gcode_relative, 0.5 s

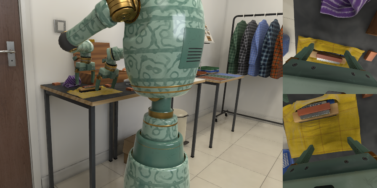R 374 53 839, 33 0 -94, 1 -100 0, 110. L 527 88 854, 7 0 -100, 0 -100 0, 100. Base. Camera -625 868 1094, 64 -73 -22, -75 -67 4

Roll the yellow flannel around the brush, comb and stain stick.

T1 G91 G1 X-3.5 Y18.9 Z-5.4
T2 G91 G1 X0.2 Y-10.6 Z-3.6
